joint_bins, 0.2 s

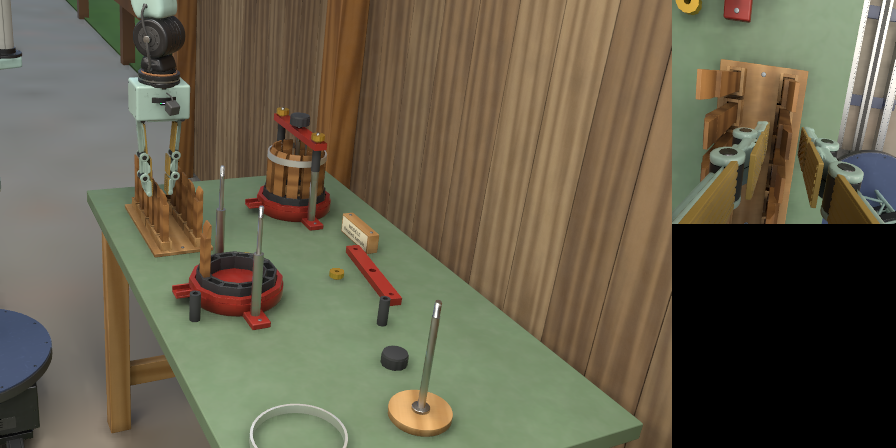R joints -23 44 125 0 11 45, 595 236 150, -1 0 -100, -39 -92 0, 34. Torso joints 239. Base. Camera 1955 -819 832, -57 72 -40, 76 65 9

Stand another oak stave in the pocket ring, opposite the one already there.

128 134 128 126 120 130 49 128 128 128 128
